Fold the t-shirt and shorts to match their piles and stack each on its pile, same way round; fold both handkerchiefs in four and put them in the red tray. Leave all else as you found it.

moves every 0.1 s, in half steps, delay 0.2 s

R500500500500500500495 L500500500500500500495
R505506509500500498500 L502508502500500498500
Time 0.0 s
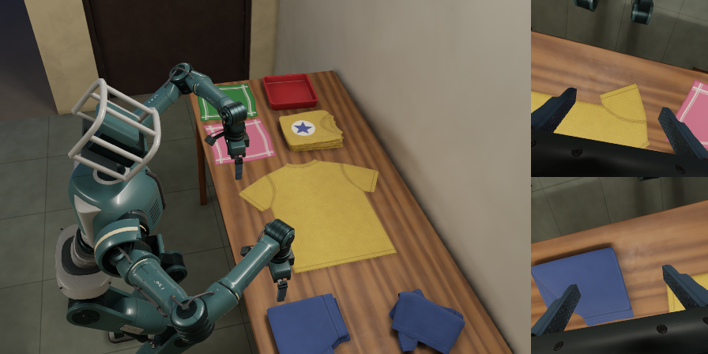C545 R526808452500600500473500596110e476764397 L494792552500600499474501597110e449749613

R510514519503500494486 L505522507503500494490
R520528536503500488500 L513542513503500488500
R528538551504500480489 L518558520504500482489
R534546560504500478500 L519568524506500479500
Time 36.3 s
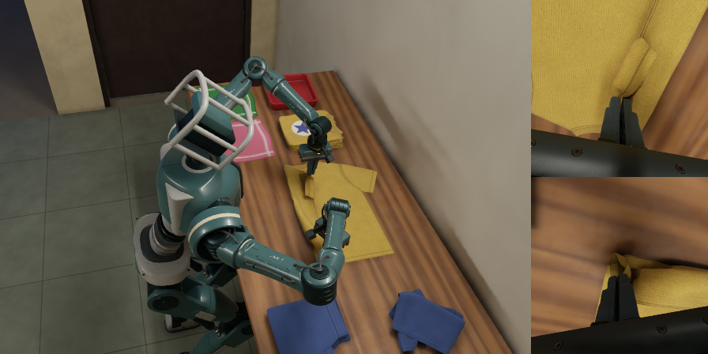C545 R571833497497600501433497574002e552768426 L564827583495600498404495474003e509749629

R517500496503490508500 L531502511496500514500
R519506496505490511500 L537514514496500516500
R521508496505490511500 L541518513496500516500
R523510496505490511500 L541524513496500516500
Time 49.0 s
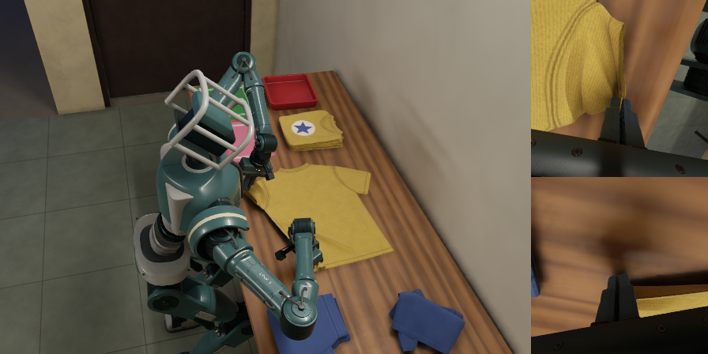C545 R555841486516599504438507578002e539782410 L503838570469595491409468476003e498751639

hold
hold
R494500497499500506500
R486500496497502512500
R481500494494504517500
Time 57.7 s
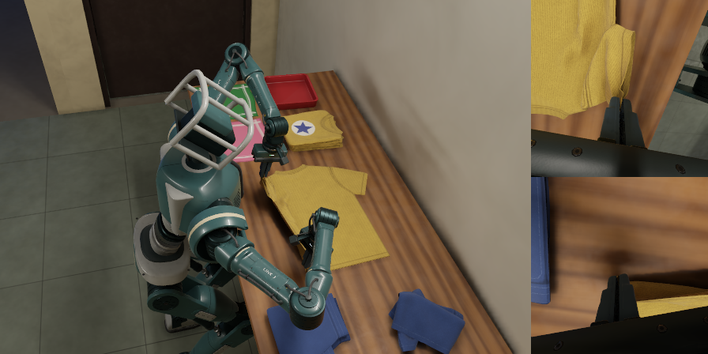C545 R553834485483598496443494582002e544779415 L519818568483598496405482475003e494740634

hold
hold
hold
hold
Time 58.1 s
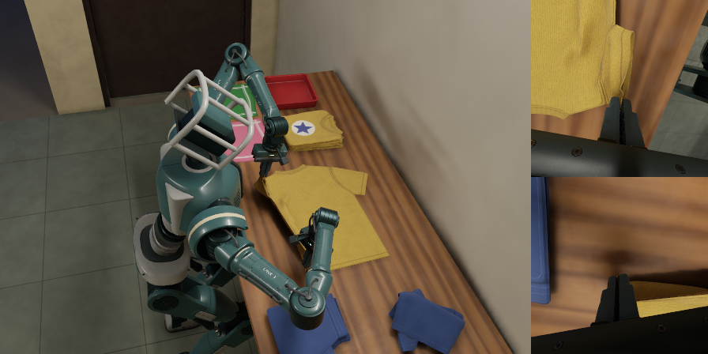C545 R553834485483598496443494582002e544779415 L519818568483598496405482475003e494740634

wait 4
R502500500 L504496500
R504498502 L508494501
R506496505 L514490504
R507494507 L520486504500500502500
R509494509500500502500 L526482503
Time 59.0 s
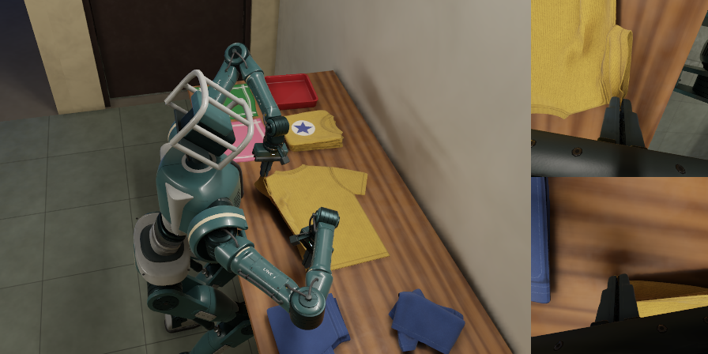C545 R553834485483598496443494582002e545779415 L519817568483598496405482475003e494740634

R511494509500500504500 L530480503500500502500
R513492510 L534478506500500502500
R513492510498500502500 L534478506
R513494511498500504500 L534480506500500504500
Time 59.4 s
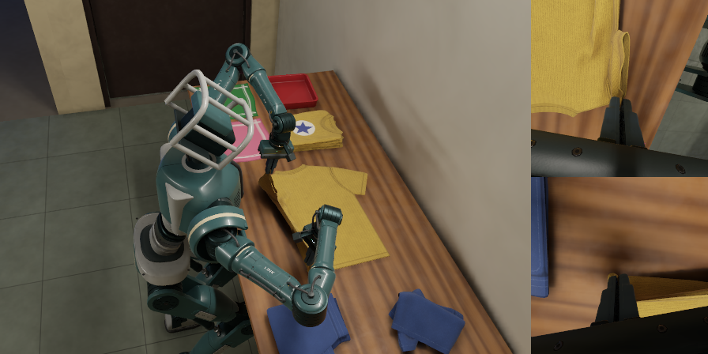C545 R555832487481598495443493582002e547779418 L525813569482598495405481475003e496740633

R513496511 L536486506497500506500e513500487
R515500512499500506500 L538496506497500506500
R517504512499500508500 L540504506499500508500
R515508510497500510500 L540516506499500510500
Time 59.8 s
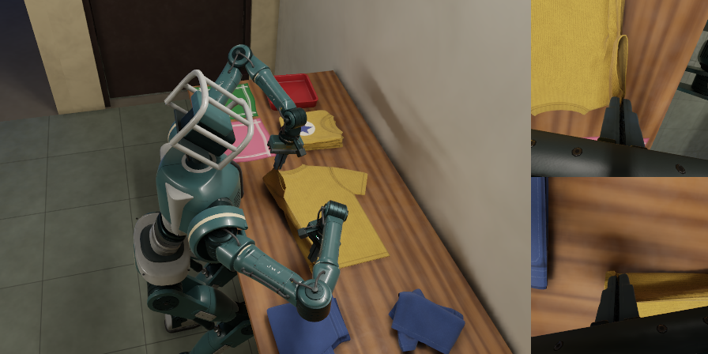C545 R558831489479598494443493582002e549778420 L532810570479598494406478475003e498740632

R513510506497500510500 L537526508497500512500
R511510505497500508500 L535532510496500514500
R510510503497500508500 L535536510496500516500
R508510503497502510500 L535538508496500516500
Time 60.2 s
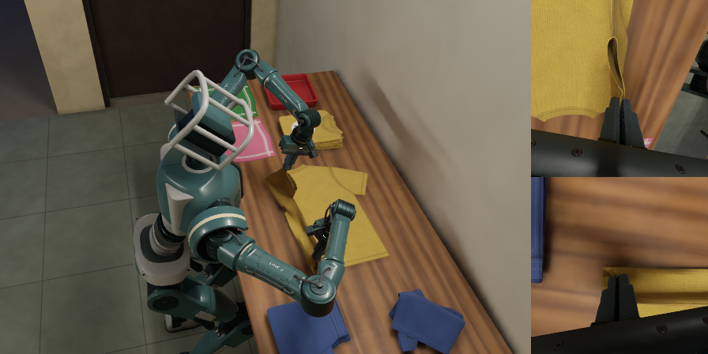C545 R561833491473596493444490582002e552779424 L540812572472596493407471475003e504744629

R510510503499502510500 L535538510494500515500
R510510503499500510500 L535536510494500515500
R510510503497500510500 L533536510496500516500
R510510503497500510500 L535536508496500516500
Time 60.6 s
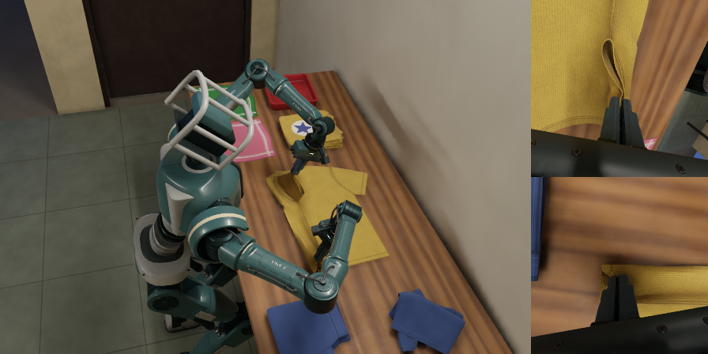C545 R563835492466594491445488583002e554781427 L548820574461591490412459477003e512751626

R510508503497500510500e508500515 L535536510496500516500
R508508503499500508500e508500515 L533536510496500516500
R508508503499500508500e508504515 L533534510496500514500
R508510503497500508500e508506515 L529532507496500514500
